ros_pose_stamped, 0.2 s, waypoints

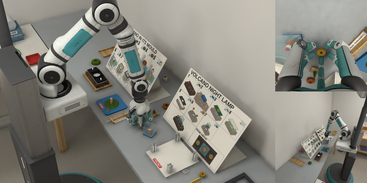R 408 -157 878, 0 0 -100, 49 87 0, 40, tips 0 -28 147, 27 -9 147, 17 23 146, -16 23 146, -27 -9 147. Base. Camera -352 -1268 2196, 43 64 -64, 83 -55 0
pose: {position: {x: 0.4083, y: -0.1574, z: 0.8781}, orientation: {x: 0.256, y: 0.967, z: -0.001, w: 0.001}}
gripper: {position: 0.0404}
thumb: {thumb_x: 0.0000, thumb_y: -0.0284, thumb_z: 0.1466}
index: {index_x: 0.0269, index_y: -0.0086, index_z: 0.1466}
middle: {middle_x: 0.0168, middle_y: 0.0227, middle_z: 0.1461}
ring: {ring_x: -0.0161, ring_y: 0.0227, ring_z: 0.1464}
little: {little_x: -0.0267, little_y: -0.0090, little_z: 0.1467}
base: {forward: 0.0000, left: 0.0000, turn_left: 0.000}

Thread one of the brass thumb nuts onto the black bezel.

pose: {position: {x: 0.4081, y: -0.1576, z: 0.8774}, orientation: {x: 0.256, y: 0.967, z: -0.001, w: 0.001}}
gripper: {position: 0.0370}
thumb: {thumb_x: 0.0000, thumb_y: -0.0249, thumb_z: 0.1466}
index: {index_x: 0.0234, index_y: -0.0081, index_z: 0.1466}
middle: {middle_x: 0.0158, middle_y: 0.0213, middle_z: 0.1461}
ring: {ring_x: -0.0151, ring_y: 0.0202, ring_z: 0.1464}
little: {little_x: -0.0232, little_y: -0.0075, little_z: 0.1467}
base: {forward: -0.0001, left: 0.0001, turn_left: 0.000}
